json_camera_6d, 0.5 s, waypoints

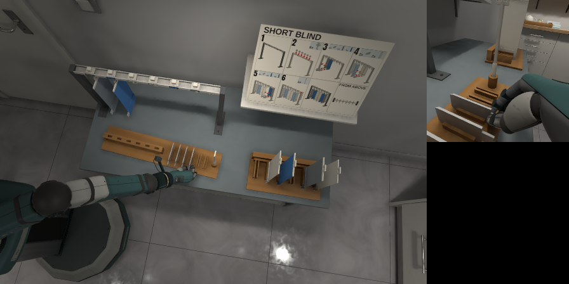R -108 114 1294, 14 -28 95, 97 23 -8, 0, tips 16 42 124, 22 53 125, 5 54 125. Base. Camera 1316, 1 -27 -96
{"arm": {"position": [-0.108, 0.114, 1.294], "rotation": [0.194, -0.934, -0.301, 0.971, 0.226, -0.076], "gripper": 0.000, "thumb": [0.016, 0.042, 0.124], "index": [0.022, 0.053, 0.125], "middle": [0.005, 0.054, 0.125]}, "base": [0.000, 0.000, 0.000]}

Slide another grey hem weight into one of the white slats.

{"arm": {"position": [-0.108, 0.107, 1.269], "rotation": [0.195, -0.934, -0.300, 0.971, 0.227, -0.077], "gripper": 0.000, "thumb": [0.022, 0.084, 0.097], "index": [0.019, 0.026, 0.109], "middle": [0.005, 0.038, 0.116]}, "base": [0.000, 0.000, 0.000]}
